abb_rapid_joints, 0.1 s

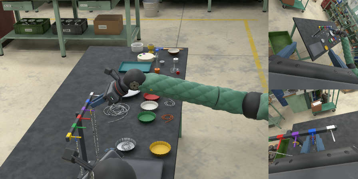R joints 62 23 -54 82 -129 51 10, 1041 2 290, 67 51 -54, 61 -80 0, 19. L joints 12 54 26 144 -108 88 47, 554 400 471, 78 -32 -54, -10 -91 39, 110. Torso joints 741. Camera 0 780 1050, 63 -61 -48, -72 -69 -5
T_ROB_R: MoveAbsJ [62.2,23.0,-53.6,81.5,-129.1,51.0,9.8], vmax, fine, tool0;
T_ROB_R: g_MoveTo 18.9;
T_ROB_L: MoveAbsJ [11.6,54.0,25.8,144.1,-107.7,87.5,46.5], vmax, fine, tool0;
T_ROB_L: g_MoveTo 110.0;
Set_torso [740.6];

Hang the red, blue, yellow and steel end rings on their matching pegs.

T_ROB_R: MoveAbsJ [62.1,23.4,-53.5,82.3,-129.1,51.2,10.0], vmax, fine, tool0;
T_ROB_R: g_MoveTo 13.3;
